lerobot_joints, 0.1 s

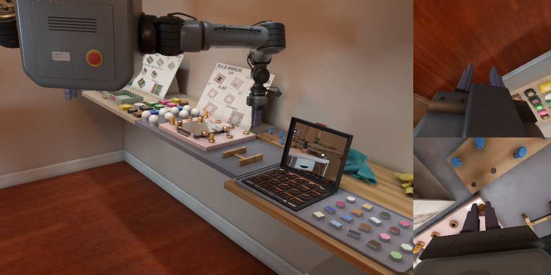R joints 96 74 -116 82 -71 4 -10, 434 -567 83, 0 -1 -100, -95 -32 0, 17. L joints 111 43 -126 105 -66 9 -128, 480 270 141, 0 0 -100, 99 -12 0, 38. Torso joints 497. Base. Camera -1100 -422 543, 94 4 -33, 6 -100 5
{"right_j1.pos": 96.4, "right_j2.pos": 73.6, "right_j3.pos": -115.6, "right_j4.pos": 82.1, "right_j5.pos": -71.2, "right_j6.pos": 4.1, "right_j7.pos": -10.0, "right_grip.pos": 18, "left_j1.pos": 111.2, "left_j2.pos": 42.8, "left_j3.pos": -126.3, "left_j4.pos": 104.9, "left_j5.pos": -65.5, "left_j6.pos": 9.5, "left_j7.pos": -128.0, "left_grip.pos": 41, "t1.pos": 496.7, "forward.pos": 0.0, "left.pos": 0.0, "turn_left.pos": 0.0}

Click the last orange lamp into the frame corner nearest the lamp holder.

{"right_j1.pos": 94.6, "right_j2.pos": 71.4, "right_j3.pos": -114.5, "right_j4.pos": 84.5, "right_j5.pos": -70.3, "right_j6.pos": 3.3, "right_j7.pos": -5.5, "right_grip.pos": 0, "left_j1.pos": 111.1, "left_j2.pos": 42.9, "left_j3.pos": -126.3, "left_j4.pos": 105.0, "left_j5.pos": -65.5, "left_j6.pos": 9.4, "left_j7.pos": -127.9, "left_grip.pos": 41, "t1.pos": 496.7, "forward.pos": 0.1, "left.pos": 0.0, "turn_left.pos": 0.0}
